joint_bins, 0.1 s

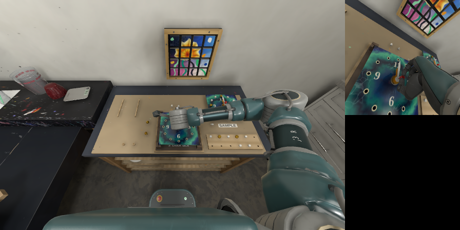R joints 79 33 -106 119 35 -88 111, 474 -40 898, 0 0 -100, 96 -27 0, 2, tips 18 34 106, 18 58 108, 7 45 63, -10 42 56, -22 42 51. Torso joints 743. Base. Head 0 54. Camera 127 -3 1455, 59 0 -81, 0 -100 0

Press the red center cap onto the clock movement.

128 128 128 128 128 128 128 2 128 128 128 128 128 128 128 128 128 128 128 128 128 128 128 128 128 128 128 128 128
